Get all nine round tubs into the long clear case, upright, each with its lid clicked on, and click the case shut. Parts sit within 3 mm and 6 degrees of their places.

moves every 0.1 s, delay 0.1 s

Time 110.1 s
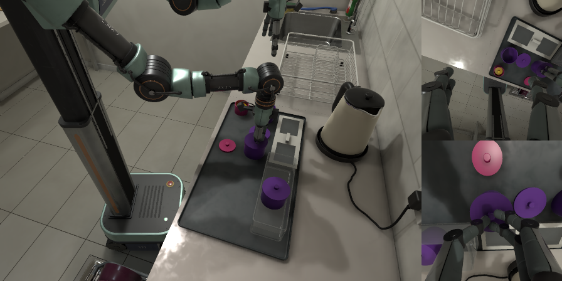C547 R544662404501600500530500595001t500489645i512511646m488502644e464600398 L555609472500600500501500400126t500575645i512426647m488426647e482577483

hold
R498509499
R498505499
R498501500
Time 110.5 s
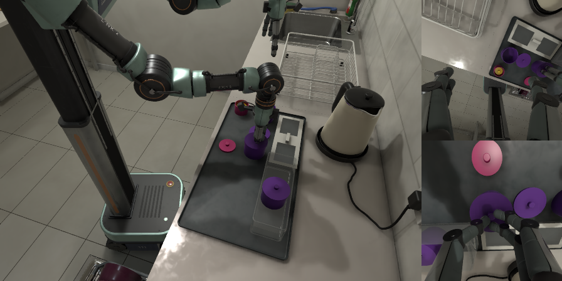C547 R544662404500600500530500595001t500489645i512511646m488502644e465600398 L556610472500600500501500400126t500575645i512426647m488426647e482577484

R498499500
R498499500
R498499500
hold
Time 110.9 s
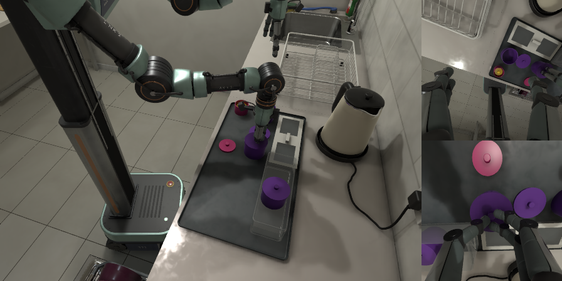C547 R544662404500600500530500595001t500489645i512511647m488502644e464600398 L556610472500600500501500400126t500575645i512426647m488426647e482577483

hold
R499498500
R499497500
R499495500i500490496
R498493500
